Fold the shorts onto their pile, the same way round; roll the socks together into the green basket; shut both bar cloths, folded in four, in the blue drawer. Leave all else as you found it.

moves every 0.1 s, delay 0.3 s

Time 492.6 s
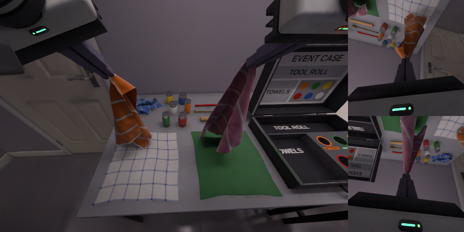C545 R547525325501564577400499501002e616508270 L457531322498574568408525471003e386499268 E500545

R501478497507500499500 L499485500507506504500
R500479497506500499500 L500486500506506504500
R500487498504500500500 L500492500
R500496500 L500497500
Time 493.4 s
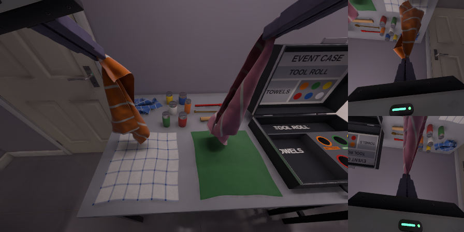C545 R547512323501553585400500501002e616504267 L456521322501564576403520485003e383499265 E500545

B495500491
B492500482
B488500473
R501500499 L501500500 B483501464
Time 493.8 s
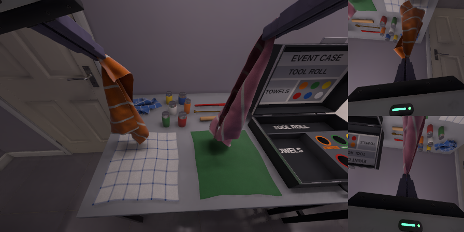C545 R547512323501553585400500501002e616504267 L457522322501565576403520485003e384498265 E500545

B479501456
B476501449
R501499499 L501499499501501500500 B474501443
L501500500 B471502437
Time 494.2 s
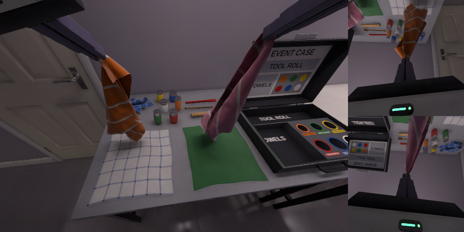C545 R547512323501553585400500501002e616504267 L457522322501565576403520485003e384498265 E500545

B468502432
R500500499500501500500 B466502427
L500499499500500500500 B465502424
B464503422
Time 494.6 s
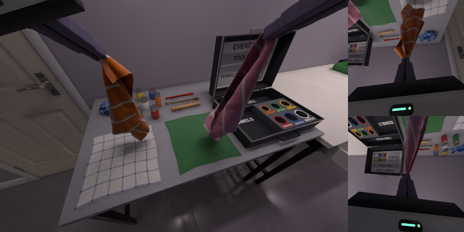C545 R548512323501553585400500501002e615504272 L457522322502564577403520486003e382499263 E500545

B463503420
R499499499 B463503419
B463503420
B464503421
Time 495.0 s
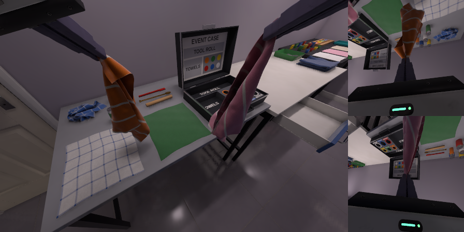C545 R548512323502553585400500502002e616504267 L457522322502564577403520486003e384499265 E500545

B465502423
B466502427
B468502431
B470502436
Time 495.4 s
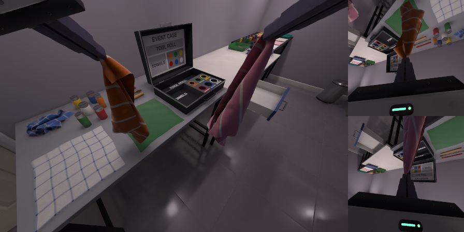C545 R548512323502553585400500502002e616504267 L457522322502564577403520486003e384499265 E500545

B473502442
B476501449
B480501456
B483501463
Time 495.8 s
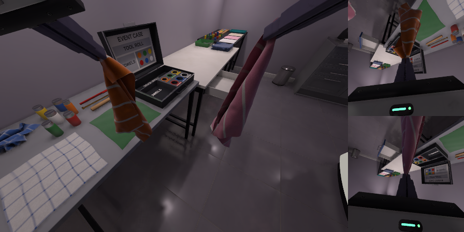C545 R548512323502553585400500502002e615504271 L457522322502564577403520486003e382499264 E500545

R499500501 B487500471
L499500500 B491500480
L499500500 B495500489
R499501502 B499500494
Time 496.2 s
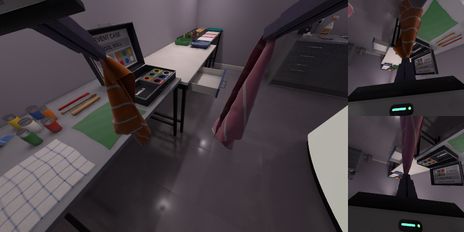C545 R548512323502553585400500502002e616504269 L457521322502564577403520486003e383499264 E500545

B505500492
B511500483
R500500501 B517499471
R501500501 B523499461
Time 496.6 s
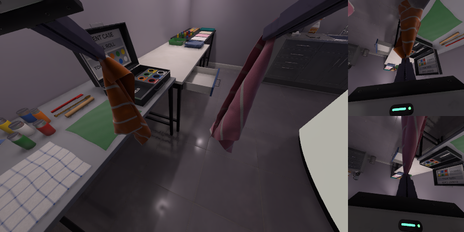C545 R547512323502553585400500502002e616504268 L457521322502564577403520486003e383499264 E500545

B529499452
R501501500 L501501501 B534498444
B538498437
B541497431
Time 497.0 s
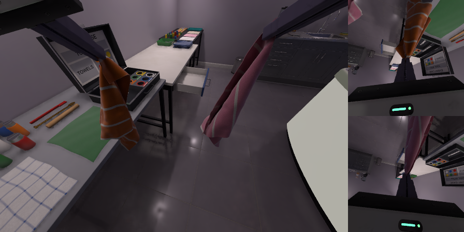C545 R547511323502553585400500502002e616504268 L457521322502564577403520486003e383499265 E500545

L501500501 B543497427
R501500500 B545497424
B546497422
B546496422
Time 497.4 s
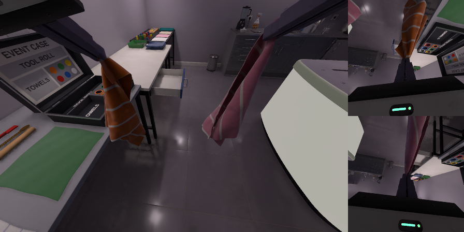C545 R547512323502553585400500502002e616504267 L457522322502564577403520486003e384499265 E500545

B546496424
L501499499 B544497427
B541498431
B537498436
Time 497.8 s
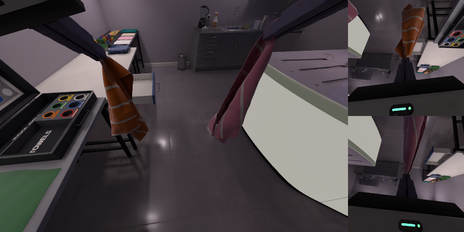C545 R548512323502553585400500502002e616504267 L457522322502564577403520486003e384499265 E500545

B533498443
B529499452
B524499461
R499499500 B518499471
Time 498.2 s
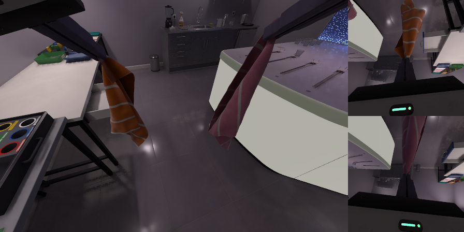C545 R548512323502553585400500502002e616504267 L457522322502564576403520486003e384499265 E500545

L499500498 B511500481
R499500499 L499499498 B505500491
L498499498 B503500499
B507500503
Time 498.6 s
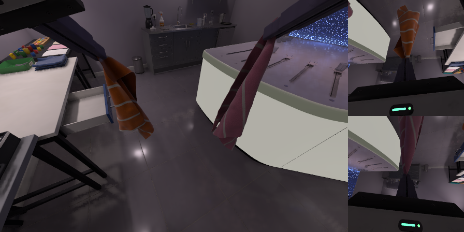C545 R548512323502553585400500502002e616504267 L457522322502564576403520486003e383499263 E500545

B513500504
B520500505
B526501507
B532501509
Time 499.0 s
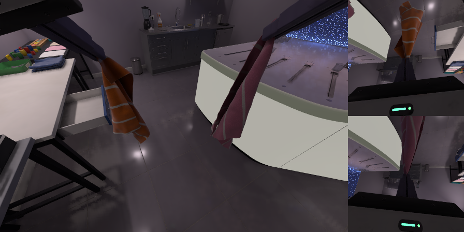C545 R547512323502553585400500502002e616504268 L457521322502564577403520486003e383499265 E500545

R499500501 B538500511
B543500512
B547500513
B551501515
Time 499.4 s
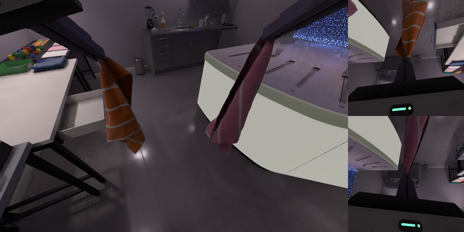C545 R547512323502553585400500502002e616504265 L457521322502564577403520486003e384499263 E500545

R500500500500499500500 B555501516
R500500501 B559501517
B563501518
B566501519
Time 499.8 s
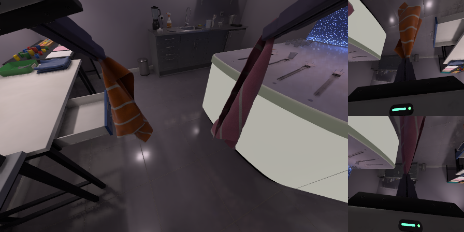C545 R547512323502553585400500502002e616504264 L456521322502564577403520486003e383499263 E500545

B568501520
R499500500 B570502520
B571502521
B572501521
